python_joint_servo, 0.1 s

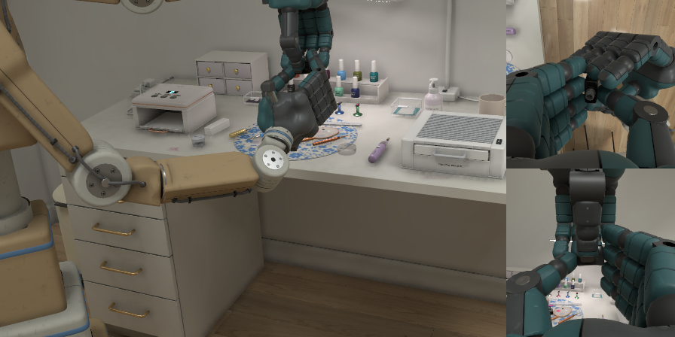R joints 24 0 60 134 -53 -39, 675 -18 301, 59 67 45, 72 -69 7, 35, tips 0 -32 180, 43 28 183, 14 28 183, -14 28 183, -43 28 183. L joints 77 0 40 22 -108 74, 678 -4 332, -2 -15 -99, -66 -74 12, 13, tips 0 21 180, 43 -17 183, 14 -17 183, -14 -17 183, -43 -17 183. Torso joints 582. Camera 142 -1369 719, 26 88 -40, 94 -32 -9
right.servo_j([0.418, 0.002, 1.043, 2.331, -0.933, -0.682])
right.gripper.move(0.035)
right.move_thumb(0.000, -0.032, 0.180)
right.move_index(0.043, 0.028, 0.183)
right.move_middle(0.014, 0.028, 0.183)
right.move_ring(-0.014, 0.028, 0.183)
right.move_little(-0.043, 0.028, 0.183)
left.servo_j([1.336, -0.005, 0.697, 0.383, -1.885, 1.288])
left.gripper.move(0.013)
left.move_thumb(0.000, 0.021, 0.180)
left.move_index(0.043, -0.017, 0.183)
left.move_middle(0.014, -0.017, 0.183)
left.move_ring(-0.014, -0.017, 0.183)
left.move_little(-0.043, -0.017, 0.183)
torso.move(0.582)

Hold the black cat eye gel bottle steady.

right.servo_j([0.419, 0.003, 1.042, 2.331, -0.933, -0.682])
right.gripper.move(0.033)
right.move_thumb(0.000, -0.034, 0.180)
right.move_index(0.043, 0.024, 0.183)
right.move_middle(0.014, 0.029, 0.183)
right.move_ring(-0.014, 0.024, 0.183)
right.move_little(-0.043, 0.024, 0.183)
left.servo_j([1.335, -0.004, 0.698, 0.383, -1.886, 1.288])
left.gripper.move(0.000)
left.move_thumb(0.000, 0.012, 0.177)
left.move_index(0.043, -0.012, 0.181)
left.move_middle(0.014, -0.013, 0.181)
left.move_ring(-0.014, -0.013, 0.181)
left.move_little(-0.043, -0.012, 0.181)
